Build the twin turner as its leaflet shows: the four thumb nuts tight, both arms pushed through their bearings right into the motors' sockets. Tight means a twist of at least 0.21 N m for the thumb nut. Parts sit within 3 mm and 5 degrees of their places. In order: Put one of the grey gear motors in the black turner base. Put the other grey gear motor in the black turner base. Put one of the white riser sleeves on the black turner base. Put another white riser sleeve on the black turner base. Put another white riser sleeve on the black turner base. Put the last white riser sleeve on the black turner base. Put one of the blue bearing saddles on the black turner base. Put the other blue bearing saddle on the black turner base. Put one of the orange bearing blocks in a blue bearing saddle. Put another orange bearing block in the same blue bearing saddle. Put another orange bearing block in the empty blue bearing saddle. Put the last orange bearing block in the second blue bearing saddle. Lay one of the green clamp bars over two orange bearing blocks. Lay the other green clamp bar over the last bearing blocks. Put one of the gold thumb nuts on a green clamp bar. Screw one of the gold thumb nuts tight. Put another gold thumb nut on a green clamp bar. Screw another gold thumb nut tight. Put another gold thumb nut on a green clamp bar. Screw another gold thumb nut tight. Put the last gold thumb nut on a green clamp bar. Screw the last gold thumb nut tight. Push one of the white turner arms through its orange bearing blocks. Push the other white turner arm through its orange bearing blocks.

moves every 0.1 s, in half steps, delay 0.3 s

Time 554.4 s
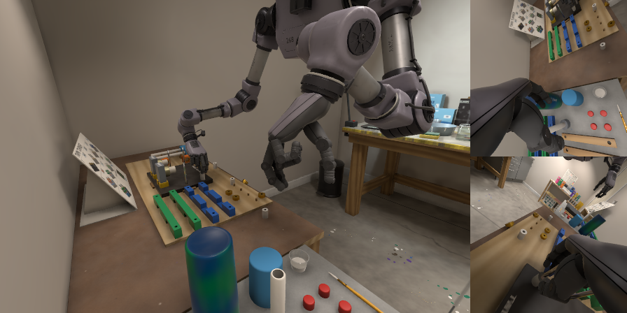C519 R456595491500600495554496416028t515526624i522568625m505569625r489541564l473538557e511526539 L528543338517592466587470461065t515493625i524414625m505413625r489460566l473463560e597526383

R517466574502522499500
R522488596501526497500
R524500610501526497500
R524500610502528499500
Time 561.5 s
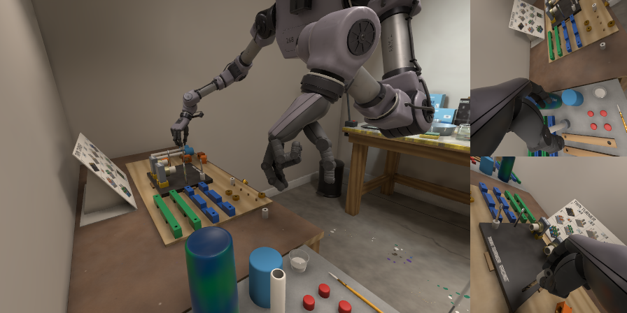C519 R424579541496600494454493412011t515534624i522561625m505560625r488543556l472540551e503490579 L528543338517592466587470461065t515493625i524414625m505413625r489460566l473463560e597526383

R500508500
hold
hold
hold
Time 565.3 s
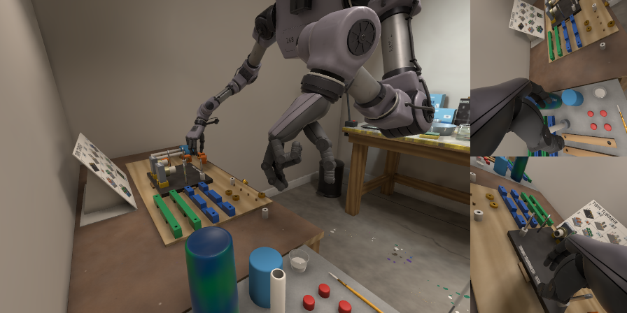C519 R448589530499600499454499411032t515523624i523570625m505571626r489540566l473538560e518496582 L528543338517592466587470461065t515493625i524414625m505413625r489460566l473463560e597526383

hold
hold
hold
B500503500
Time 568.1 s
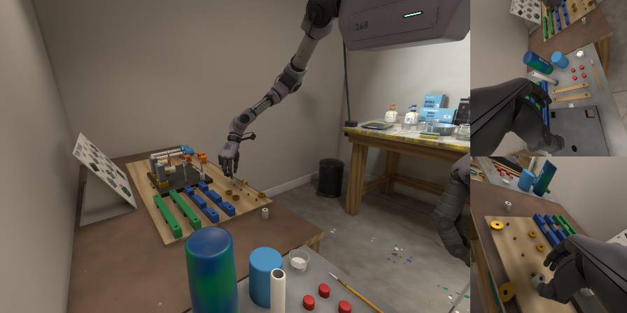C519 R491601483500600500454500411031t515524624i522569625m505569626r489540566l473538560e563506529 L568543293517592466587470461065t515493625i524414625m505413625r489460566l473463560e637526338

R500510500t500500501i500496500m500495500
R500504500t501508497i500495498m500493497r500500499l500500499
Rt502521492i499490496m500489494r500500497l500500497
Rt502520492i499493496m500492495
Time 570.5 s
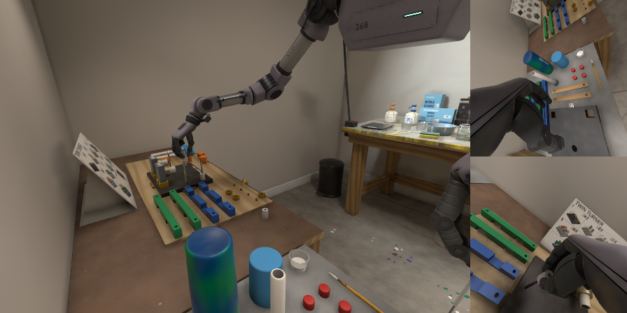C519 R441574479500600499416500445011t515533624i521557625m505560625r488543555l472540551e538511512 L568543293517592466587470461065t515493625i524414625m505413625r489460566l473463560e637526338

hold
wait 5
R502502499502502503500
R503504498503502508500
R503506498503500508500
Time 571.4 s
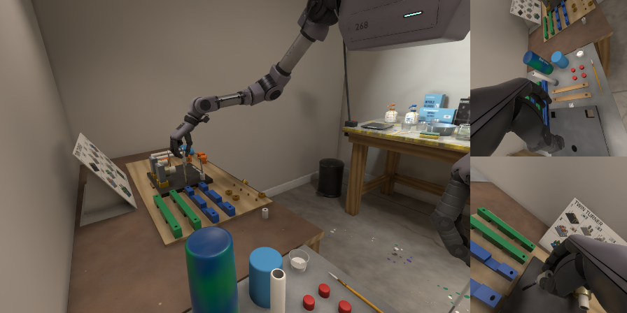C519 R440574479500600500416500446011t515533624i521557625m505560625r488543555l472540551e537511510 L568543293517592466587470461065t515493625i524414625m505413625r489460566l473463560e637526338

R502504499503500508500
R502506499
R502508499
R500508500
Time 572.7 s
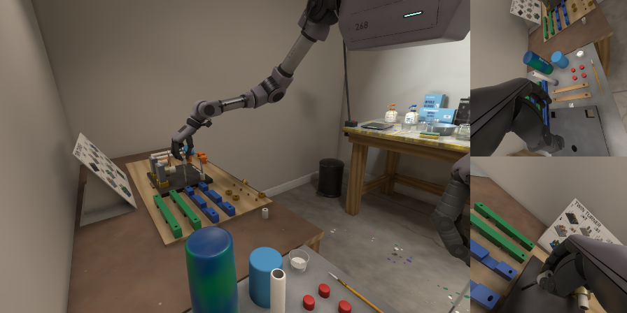C519 R440577478494600502416496446011t515533624i521557625m505560625r488543555l472540551e540514509 L568543293517592466587470461065t515493625i524414625m505413625r489460566l473463560e637526338

R501514502
R501510502
R501512502
hold
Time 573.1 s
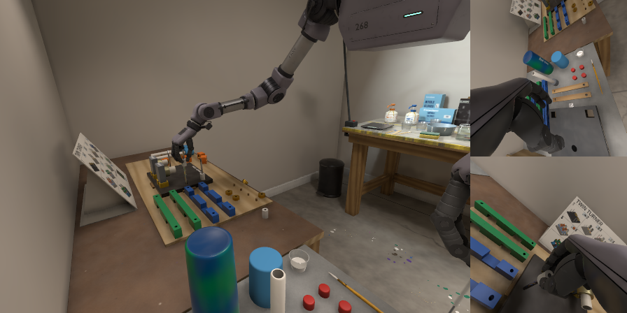C519 R440580478494600502416497446011t515533624i521557625m505560625r488543555l472540551e540514507 L568543293517592466587470461065t515493625i524414625m505413625r489460566l473463560e637526338

hold
hold
hold
hold
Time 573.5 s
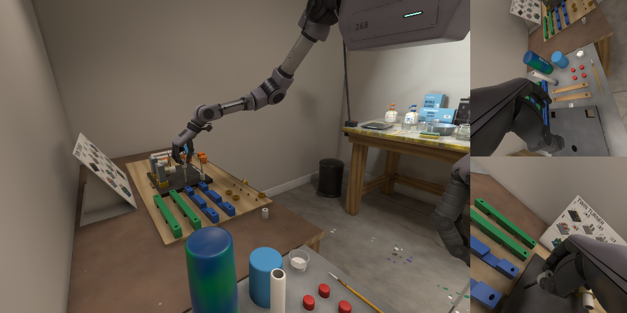C519 R440581478494600502416496446011t515533624i521557625m505560625r488543555l472540551e540515506 L568543293517592466587470461065t515493625i524414625m505413625r489460566l473463560e637526338

R500524500
R500548500
R502564499
R501564502
R501556502
R501544502
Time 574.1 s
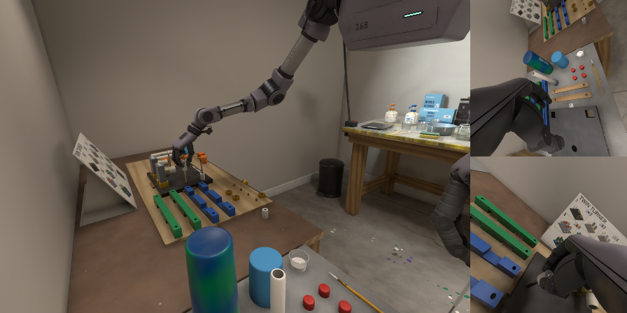C519 R440585478494600502416497446011t515533624i521557625m505560625r488543555l472540551e539516503 L568543293517592466587470461065t515493625i524414625m505413625r489460566l473463560e637526338

R501534502
R500524500t501516495i500494498m500491496
R500512500t500505499i500498500m500497499
R501502502t500499500i500501500m500501500
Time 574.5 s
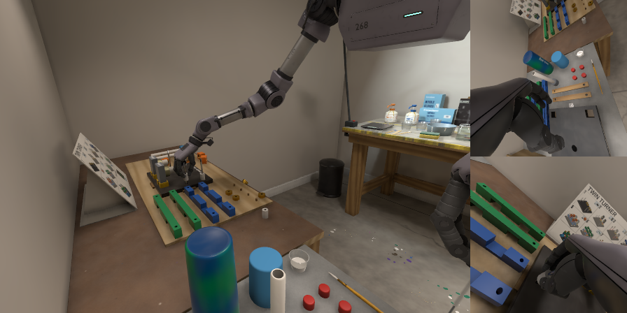C519 R440598478494600502416496446011t515533624i521557625m505561625r488543555l472540551e536518495 L568543293517592466587470461065t515493625i524414625m505413625r489460566l473463560e637526338

hold
Rt500499500
Ri500501500m500500499
Rt500497500i500503500m500502500
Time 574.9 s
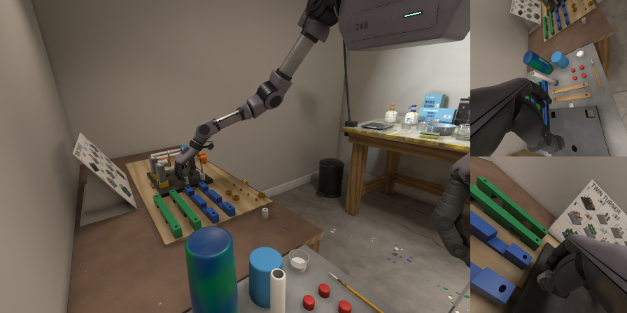C519 R440601478494600502416496446013t515532624i521559625m505562626r488543555l472540551e535518493 L568543293517592466587470461065t515493625i524414625m505413625r489460566l473463560e637526338

Rt500494500i501509500m500507500r500499503l500499502
Rm500507499r500499505l500499504
Rt500497500m500503499r500499505l500499504
R500496500r500499506l500499505
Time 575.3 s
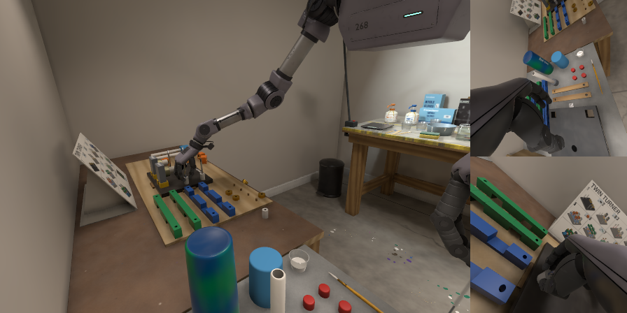C519 R440601479494600502416496446016t515531624i522560625m505563626r488543555l472540551e535518493 L568543293517592466587470461065t515493625i524414625m505413625r489460566l473463560e637526338

R500470500r500499505l500499504
R500440500r500499504l500499504
R498420501
R502414499t500498500i500502500m500502500
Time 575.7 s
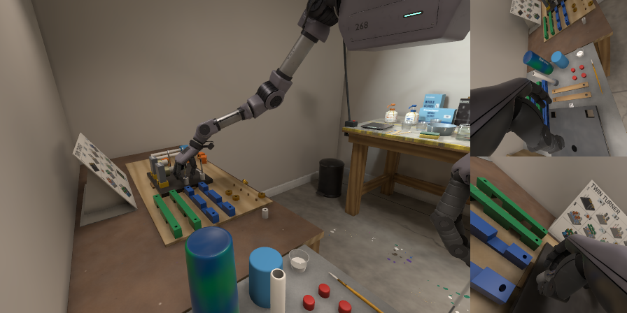C519 R440601479494600502416496446028t515526624i522568625m505569625r488542561l473539555e535518494 L568543293517592466587470461065t515493625i524414625m505413625r489460566l473463560e637526338

R516422489499502498500r500500501
R537434477499506498500
R564462463498516497500
R585484451498524497500
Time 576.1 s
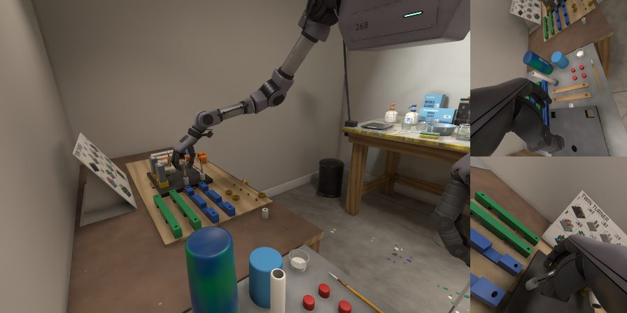C519 R440586479494600503416496447029t515525624i522569625m505569625r489540565l473538559e540516504 L568543293517593466587470461065t515493625i524414625m505413625r489460566l473463560e637526338

R594500445498526497500
R595502444496524498500
R594502445498522497500
R594506445498520497500
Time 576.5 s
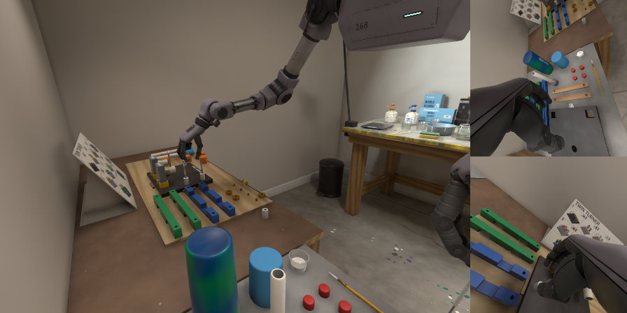C519 R452576472496600503410497456032t515523624i523571625m505571625r489540566l473538559e551517511 L568543293517593466587470461065t515493625i524414625m505413625r489460566l473463560e637526338

R594516443498522497500
R589530449498524497500
R578552454498524497500
R561570465501522497500
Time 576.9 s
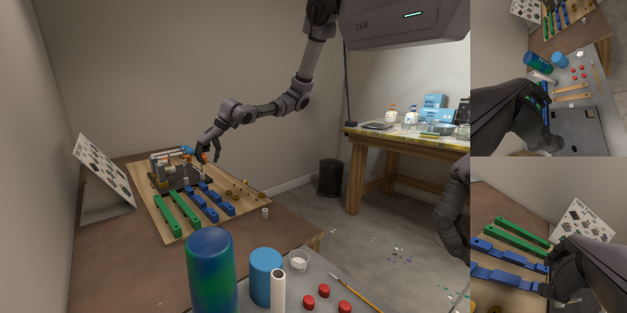C519 R470576461497600502405498470032t515523624i523571625m505571625r489540566l473538559e569525505 L568543293517593466587470461065t515493625i524414625m505413625r489460566l473463560e637526338

R539578478501516497500
R521574488499512498500
R505552497500508500500
R502536499500506500500
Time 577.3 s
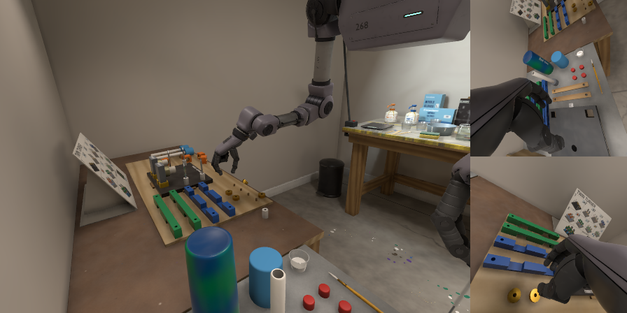C519 R487584451499600500401499486032t515523624i523571625m505571625r489540566l473538559e586531488 L568543293517592466587470461065t515493625i524414625m505413625r489460566l473463560e637526338

R500518500
hold
hold
hold
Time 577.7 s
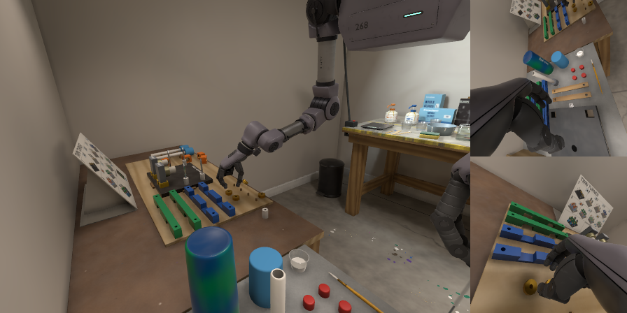C519 R491598449500600500400500495032t515523624i523571625m505571625r489540566l473538559e588532482 L568543293517592466587470461065t515493625i524414625m505413625r489460566l473463560e637526338

B499503500
B496514500
B493529500
R505502494 B490543500
B487553500
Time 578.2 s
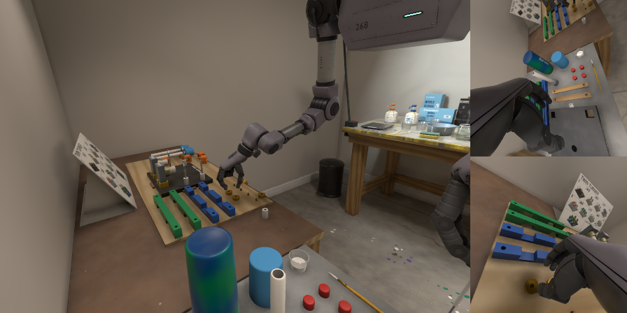C519 R491599449500600500400500496032t515523624i523571625m505571625r489540566l473538559e588532482 L568543293517593466587470461065t515493625i524414625m505413625r489460566l473463560e637526338

B486556501
B486555501
B488549500
B490537500
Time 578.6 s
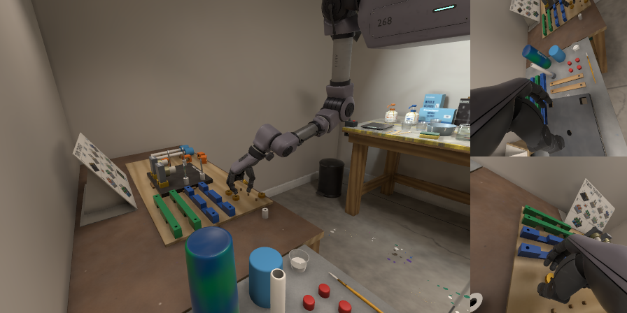C519 R503599437500600500400500496032t515523624i523571625m505571625r489540566l473538559e600532470 L580543281517592466587470461065t515493625i524414625m505413625r489460566l473463560e649526326

B494521500
hold
hold
hold
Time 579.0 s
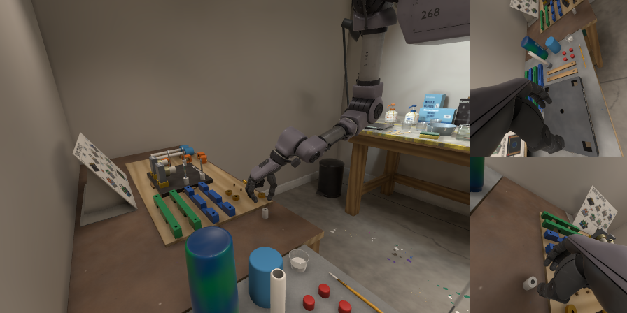C519 R519599422500600500400500496032t515523624i523571625m505571625r489540566l473538559e616532456 L596543266517592466587470461065t515493625i524414625m505413625r489460566l473463560e665526312

hold
hold
hold
R501520497
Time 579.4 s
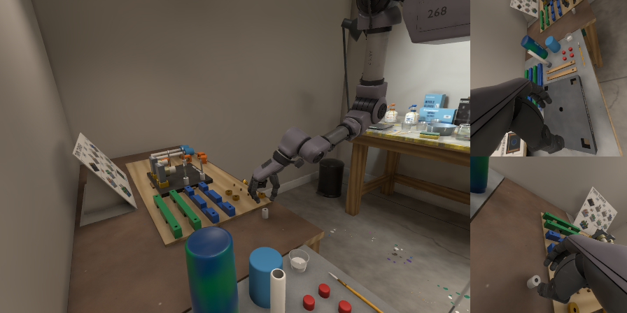C519 R520599421500600500400500495032t515523624i523571625m505571625r489540566l473538559e617532455 L597543266517593466587470461065t515493625i524414625m505413625r489460566l473463560e666526311

R501538497t500502500i500499500m500499500
R501542497t500505500i500495500m500496500
R501538497t500509500i499492500m500492500
R501530497t500510500i499490500m500490500
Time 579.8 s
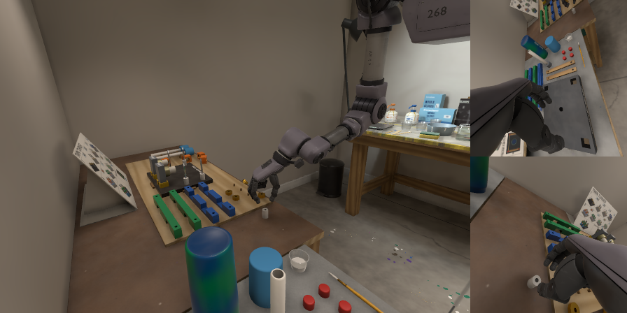C519 R520600421500600500400500495032t515523624i523571625m505571625r489540566l473538559e617532454 L597543266517592466587470461065t515493625i524414625m505413625r489460566l473463560e666526311

R500522500t501503500i500499500m500499500
R501512502t501512496i500495498m500495498r500500498l500500498
Rt503523491i499489496m500491496r500500497
Rt503525490i499487496m500488495l500500497
